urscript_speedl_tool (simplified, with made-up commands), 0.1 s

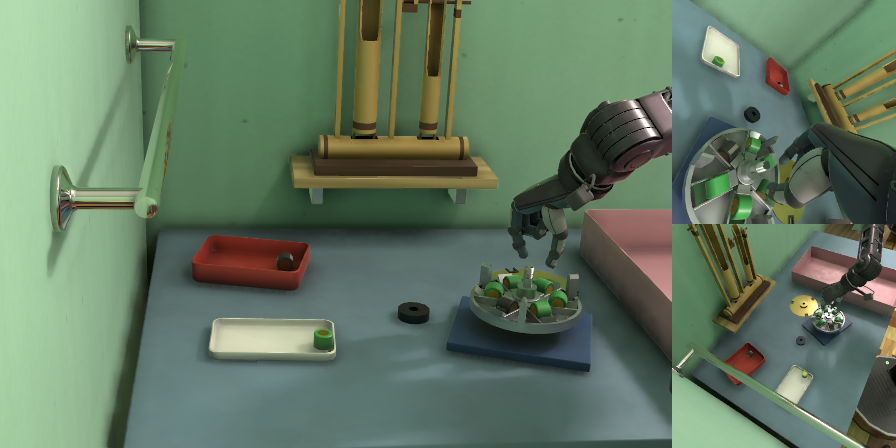R 265 465 1134, 11 99 13, -74 0 67, 15, tips 13 20 105, 13 59 106, 6 37 62, -9 34 55, -18 33 50. Base. Camera 1373, 1 36 93, 100 -4 0

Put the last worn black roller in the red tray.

speedl(in_tool([0.130, 0.006, -0.020, 0.02, 0.02, 0.09]), a=5)
rq_move(206)
set_thumb([0.000, 0.000, 0.000])
set_index([0.000, 0.000, 0.000])
set_middle([0.000, 0.000, 0.000])
set_ring([0.000, 0.000, 0.000])
set_little([0.000, 0.000, 0.000])
set_base([0.000, 0.000, 0.00])
